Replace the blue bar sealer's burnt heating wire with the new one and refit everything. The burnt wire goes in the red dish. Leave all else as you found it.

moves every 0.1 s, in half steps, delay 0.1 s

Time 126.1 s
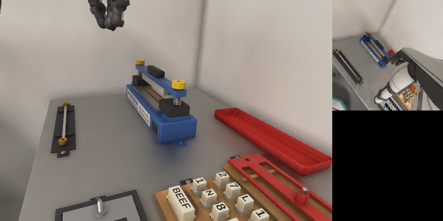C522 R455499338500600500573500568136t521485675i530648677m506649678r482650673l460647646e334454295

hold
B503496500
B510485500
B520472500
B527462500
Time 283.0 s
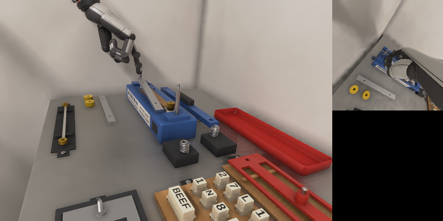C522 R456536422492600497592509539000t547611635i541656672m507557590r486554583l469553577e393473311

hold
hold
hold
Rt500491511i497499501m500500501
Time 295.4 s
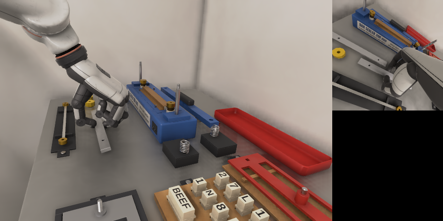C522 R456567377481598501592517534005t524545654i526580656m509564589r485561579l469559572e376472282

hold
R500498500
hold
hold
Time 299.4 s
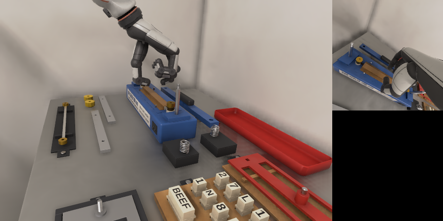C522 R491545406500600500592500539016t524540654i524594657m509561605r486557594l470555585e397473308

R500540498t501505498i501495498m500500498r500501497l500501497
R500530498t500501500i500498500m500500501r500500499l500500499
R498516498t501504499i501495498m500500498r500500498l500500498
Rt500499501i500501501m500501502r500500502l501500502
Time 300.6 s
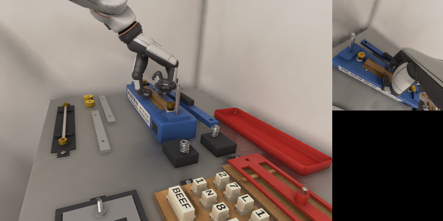C522 R491553406500600500592500539006t524547655i525586657m509562606r486557594l470556585e398473309

Ri500495500
Ri500495500
Ri500495500
Rt500503500i500498499m500500499r500500499l500500499
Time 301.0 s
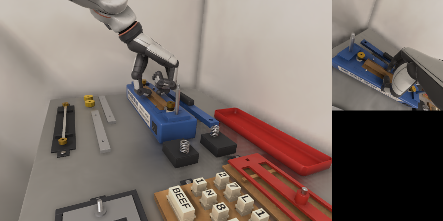C522 R491553406500600500592500539006t524544655i526581657m509562606r486557594l470556585e398473309

Rt500506499i500497498m500500497r500500497l500500497
Rm500499495r500500496l500500496
Rt501506498i501495497m500500495r500500496l501500496
Rt501506498m500500495r500500496l501501496
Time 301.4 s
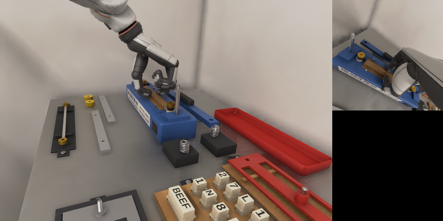C522 R491553406500600500592500539005t524545655i526581657m509562602r486557591l470556582e398473309

Rt500507498i501494497m500500496r500500496
Ri501493497m500500496r500501496l500501497
Rm500500496r500501496l500501497
Rt501508497m500500496r499501496l500501497
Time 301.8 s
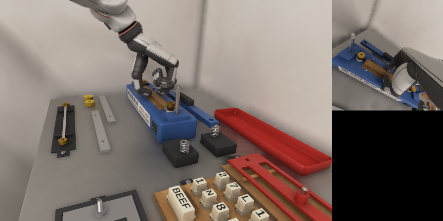C522 R491553406500600500592500539005t524546655i526581657m509562596r486558586l470557577e398473309

Rm500500496r499501496l500501497
Rm500501496r499501497l500501497
hold
Rm500502498r500502498l500501498
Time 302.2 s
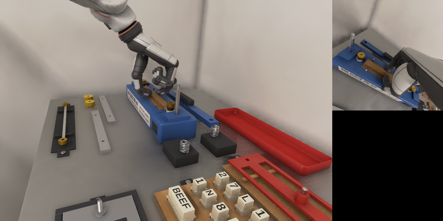C522 R491553406500600500592500539005t524546655i526581657m509563591r486559581l469559574e398473309

R500498498
R500488498
R500476498
R500462496506500503500
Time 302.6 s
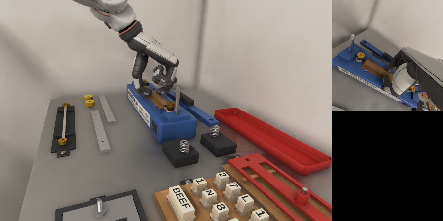C522 R491551406500600500592500539006t524546655i526581657m509564590r486560580l469559572e398473309

R501452494512500505500
R501454494514500505500
R500460496512500505500
R500474498508500503500
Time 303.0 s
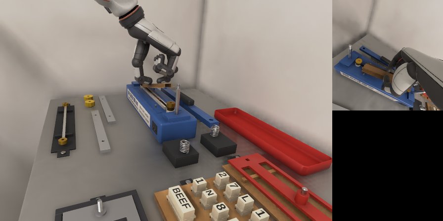C522 R491542406497600508592500539006t524546655i526581658m509564590r486560580l469559572e396472306

R500490498
hold
hold
hold
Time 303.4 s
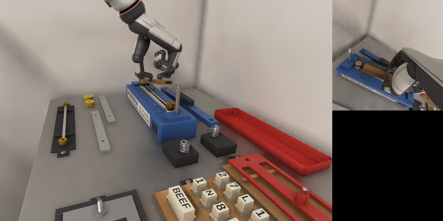C522 R491540406496599510592500539006t524546655i526581658m509564590r486560580l469559572e396472305

hold
hold
R484498482
R467498467
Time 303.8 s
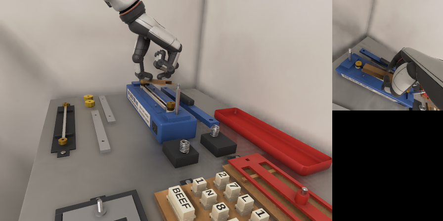C522 R491540406496599510592500539006t524546655i526581658m509564590r486560580l469559572e396472305

R453496447
R449498430
R458500415502500502500
R473504407506498505500
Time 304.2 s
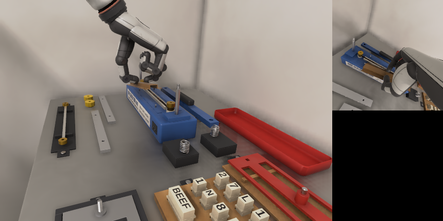C522 R481540394496599511592499539006t524546655i526581658m509564590r486560580l469559572e387471294

R490510400506498505500
R502512400506500505500
R506512400508500505500
R506514398508500505500
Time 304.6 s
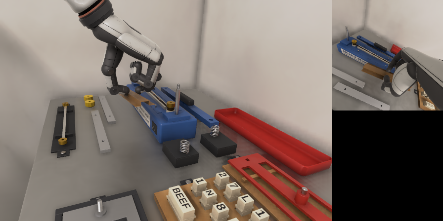C522 R479542373494598517592499539006t524546655i526581658m509564590r486560580l469559572e373472283

R506520400506500505500
R505532408506500505500
R505556434
R502576464500500502500
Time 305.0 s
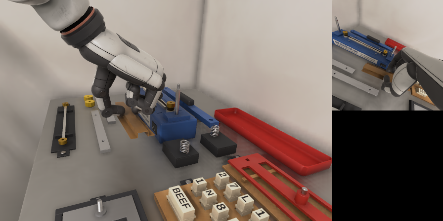C522 R480548353491597523592499540006t524546655i526581658m509564589r486560580l469559572e362474283

R502578484
R501562494
R500544498
R498530498
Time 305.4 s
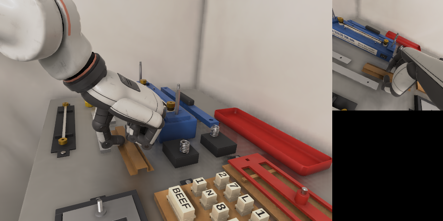C522 R480563350490597523592500540006t524546655i526581658m509564590r486560580l469559572e363474286

R500514500
hold
hold
Rt500506498i501495498r500501499
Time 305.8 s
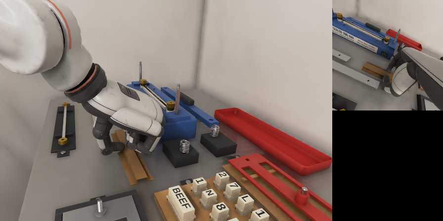C522 R480566350490597522592500540006t524546655i526581657m509564590r486560580l469559572e365473286

Rt500502499i500498499
Rt500499500i500501500r500499500
Rt500498500r500499500
Rt500497500i500503500
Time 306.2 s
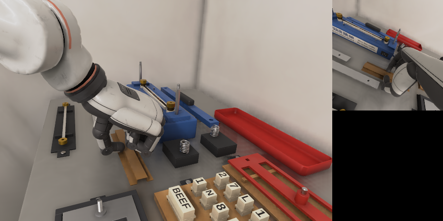C522 R480566350490597522592500540006t524545655i526581657m509564590r486560580l469559572e365474286

Rt500497500i499503500
Rt500495500i499508500m500499505r500499502l501498503
Rt500495499i499509499m500499508r500498509l500498505
Rt500498499m500500508l501497508
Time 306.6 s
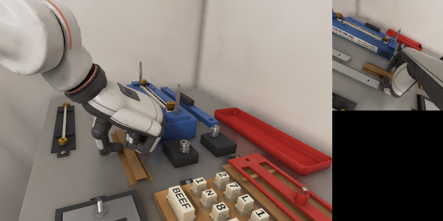C522 R480566350490597522592500540013t524541655i525587657m509564592r486559581l469558574e365474286

Rt500501500m500500508r500499505l501498507
Rm500499507r500500503l500500504
Rm500498506r500500503l500500502
R500496500m500500502l501500503
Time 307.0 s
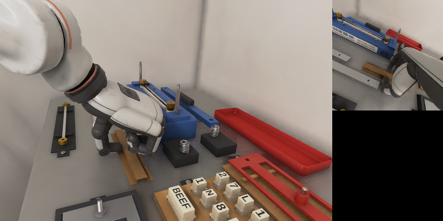C522 R480566350490597522592500540016t524540655i524593657m509562603r486558589l469556581e365474286

R500478500m500500502r500500503l501500502
R500456500r500500503l501500502
R497434508492500497500
R494422516483500492500
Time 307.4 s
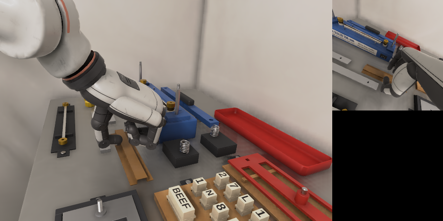C522 R480560350491597522592500539015t524541655i524593657m509562605r486557593l470556584e363474285

R494422521475500489500
R496434522473500489500
R496450520479500492500
R497466514486500495500
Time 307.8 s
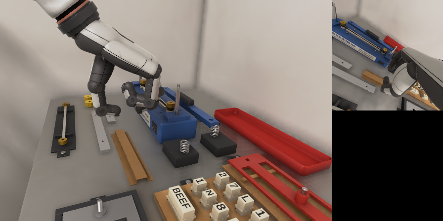C522 R479545353498600505592500539015t524541655i524593657m509562605r486557594l470556584e362475280

R499486506
R500496502498500500500
hold
hold
